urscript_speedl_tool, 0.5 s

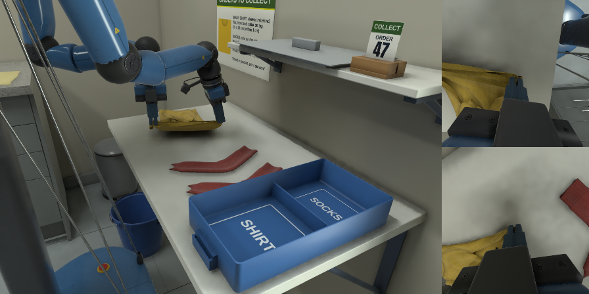R 2 369 975, 21 97 13, 25 8 -96, 3. L -216 363 934, -1 100 0, -98 0 -22, 3. Base. Camera 1257, 1 44 90, 100 -1 0

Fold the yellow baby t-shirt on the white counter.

speedl(in_tool([0.005, 0.000, -0.013, 0.01, 0.01, 0.04]), a=5) # right
rq_move(252) # right
speedl(in_tool([-0.001, 0.002, -0.009, 0.00, 0.00, 0.02]), a=5) # left
rq_move(247) # left
set_base([0.000, 0.000, 0.000])
